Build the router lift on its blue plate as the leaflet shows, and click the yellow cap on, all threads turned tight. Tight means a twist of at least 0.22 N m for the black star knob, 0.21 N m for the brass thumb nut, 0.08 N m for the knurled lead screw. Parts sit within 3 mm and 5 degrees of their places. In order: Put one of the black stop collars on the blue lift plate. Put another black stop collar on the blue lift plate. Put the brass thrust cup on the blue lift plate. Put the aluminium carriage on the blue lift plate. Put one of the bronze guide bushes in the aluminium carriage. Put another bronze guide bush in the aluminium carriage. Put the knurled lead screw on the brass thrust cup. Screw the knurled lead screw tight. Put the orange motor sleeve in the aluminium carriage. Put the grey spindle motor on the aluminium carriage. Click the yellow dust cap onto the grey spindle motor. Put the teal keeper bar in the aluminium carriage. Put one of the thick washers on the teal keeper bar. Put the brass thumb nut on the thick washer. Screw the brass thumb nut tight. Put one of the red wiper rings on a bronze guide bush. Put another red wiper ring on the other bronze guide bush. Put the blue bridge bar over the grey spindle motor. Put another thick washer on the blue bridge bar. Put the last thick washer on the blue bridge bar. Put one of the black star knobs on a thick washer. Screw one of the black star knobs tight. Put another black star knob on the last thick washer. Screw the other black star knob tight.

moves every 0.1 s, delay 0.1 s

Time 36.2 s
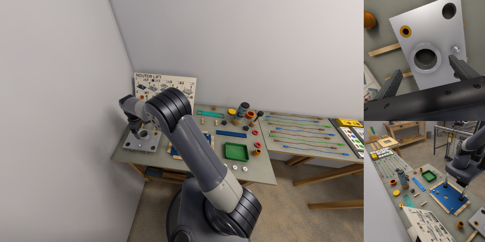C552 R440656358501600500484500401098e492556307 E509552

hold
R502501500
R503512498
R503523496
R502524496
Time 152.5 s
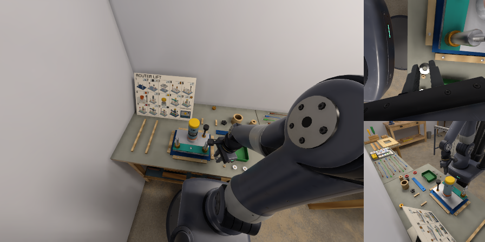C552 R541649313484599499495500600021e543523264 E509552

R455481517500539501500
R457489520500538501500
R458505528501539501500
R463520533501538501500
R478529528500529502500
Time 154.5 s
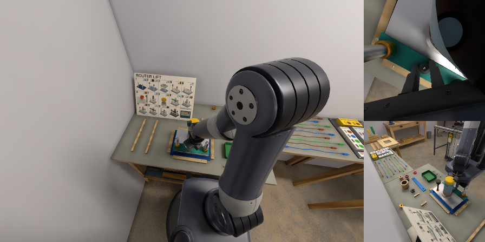C552 R514661333490599514580500560031e532528289 E509552

R500501499
hold
hold
R499486495
R499470490500500501515
R501455482
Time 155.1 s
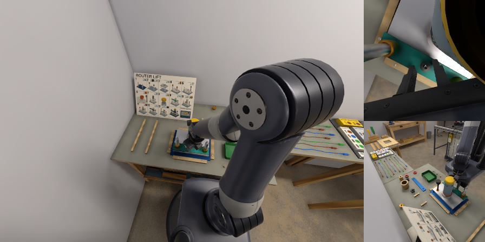C552 R513655330490599514580500560040e535525280 E509552

R503448479
R510446491
R517447509
R524454528500501500500
R527465541500502499500
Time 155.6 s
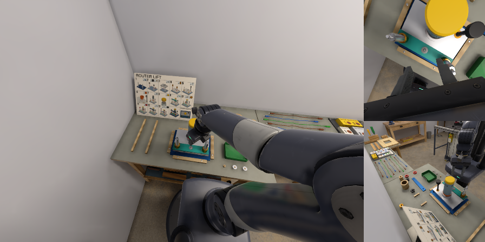C552 R520627331490598515580500559050e544523255 E509552

R529475549500505500500
R530482554500508500500
R529488556500511500500
R529494556501512500500
R529499556501512500500
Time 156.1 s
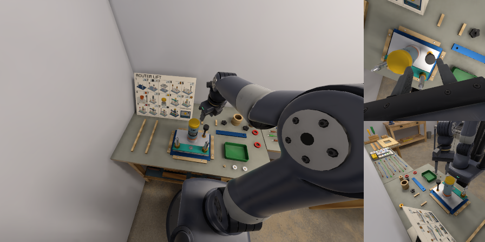C552 R534618356491598515588500548050e542523269 E509552

R528502557501512500500
R527507557501513500500
R527511556501513500500
R527516555501514499500
R525520553501514499500
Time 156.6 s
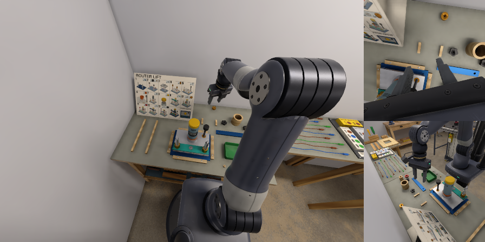C552 R550622390496598517597500523050e546533301 E509552

R524526552502513500500
R523532549502513500500
R521539544501513500500
R518545539501512500500
R514550531502511500500
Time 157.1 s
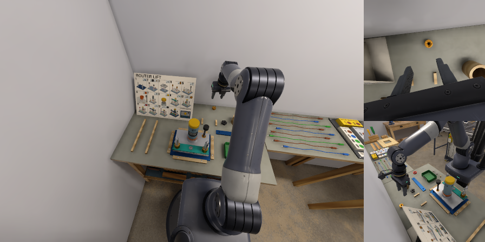C552 R562640415500598519600500499050e551553326 E509552

R510554523502510500500
R506547513501508499500
R503537505501505499500
R500520501501502500500
R500506499
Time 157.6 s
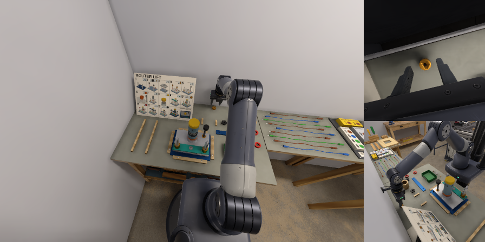C552 R565662422503598520599499487050e553567336 E509552

R500500499
hold
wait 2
R500499498
hold
hold
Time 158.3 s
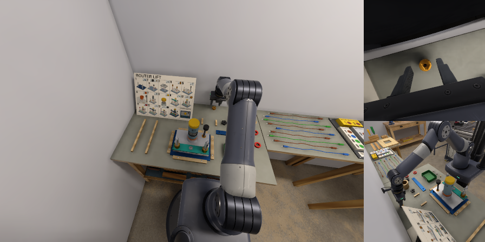C552 R565663422503598520599499487050e553566336 E509552

hold
R499511498
R498523498500501500500
R499524498
R500518499
R501509499
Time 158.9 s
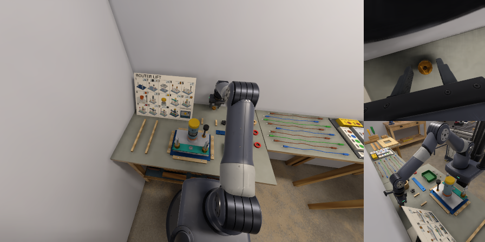C552 R565671422503598520599499486050e553571339 E509552

hold
R500499499
R500499499501500500460
R500499499500500500460
R500499499500500500460
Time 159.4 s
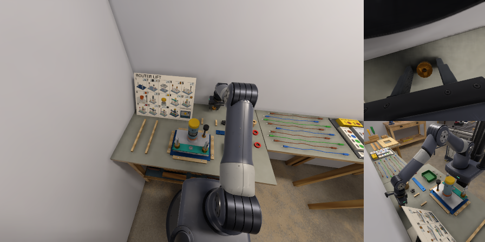C552 R565673422503598520599499486043e553571339 E509552

R500499499500500500461
hold
hold
hold
hold
R499484494
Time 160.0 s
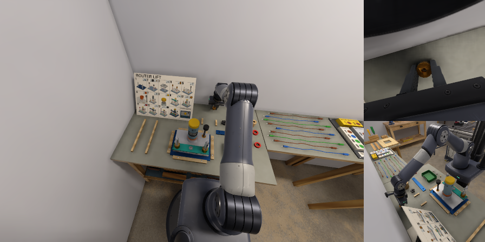C552 R565673422503598520599499486027e553571339 E509552

R498467487
R494454477
R491450469
R488449465
R485450463500501500500
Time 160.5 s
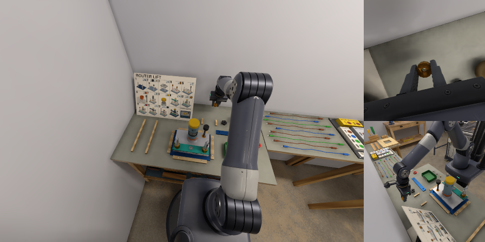C552 R561650409503598521599499486027e550551324 E509552

R483452462
R482454461499501500500
R480456459
R479457458
R477460457
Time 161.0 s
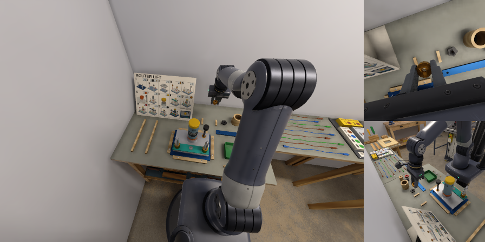C552 R551627390504598521599499485027e545535305 E509552

R475462455499501500500
R473466454
R472471452500501501500
R470477451500501501500
R468484449499501500500
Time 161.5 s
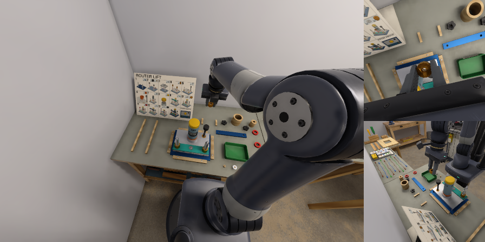C552 R537609365504598521599499483027e542524277 E509552

R467497449499501500500
R468511450
R472527456
R477540465499501500500
R482551473
